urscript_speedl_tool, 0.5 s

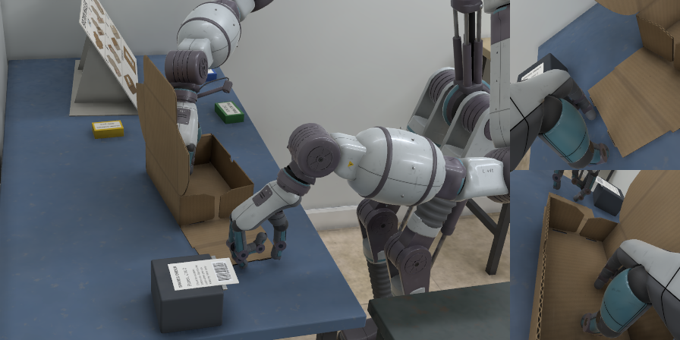R -111 853 1492, 0 100 0, -10 0 -100, 30, tips 22 24 154, 21 94 155, 9 54 93. L 59 852 1185, 13 99 3, 94 -13 32, 29, tips 22 -23 153, 22 -92 154, 9 -54 93. Base. Camera 877, 3 49 87, 100 -6 0

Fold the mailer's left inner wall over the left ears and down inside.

speedl(in_tool([0.004, 0.007, 0.012, 0.00, 0.00, 0.00]), a=5) # right
rq_move(179) # right
set_thumb([0.000, 0.000, 0.000]) # right
set_index([0.000, 0.000, 0.000]) # right
set_middle([0.000, 0.000, 0.000]) # right
speedl(in_tool([0.031, -0.004, -0.006, 0.00, 0.00, 0.00]), a=5) # left
rq_move(189) # left
set_thumb([0.000, 0.000, 0.000]) # left
set_index([0.000, 0.000, 0.000]) # left
set_middle([0.000, 0.000, 0.000]) # left
set_base([0.000, 0.000, 0.000])
